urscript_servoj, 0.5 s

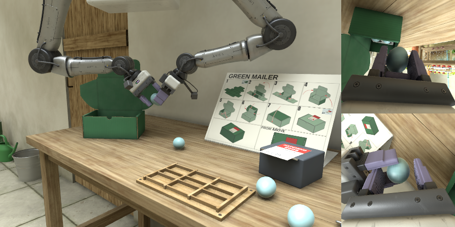R joints -4 28 -94 120 -1 -48 -96, -21 63 172, -9 69 -71, 10 -71 -70, 58. L joints -13 50 -89 127 -22 -40 15, -25 83 164, 8 -61 -79, 99 13 0, 41. Torso joints 602. Base. Camera 938 347 291, -96 -22 -18, -22 97 0
servoj([-0.0686, 0.4892, -1.6332, 2.0876, -0.0235, -0.8314, -1.6818]) # right
rq_move(96) # right
servoj([-0.2329, 0.8654, -1.5511, 2.2147, -0.3807, -0.7018, 0.2568]) # left
rq_move(144) # left
set_torso([0.602])
set_base([0.000, 0.000, 0.0000])

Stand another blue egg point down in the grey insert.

servoj([-0.0683, 0.4871, -1.6332, 2.0815, -0.0234, -0.8285, -1.6813]) # right
rq_move(151) # right
rq_move(154) # left
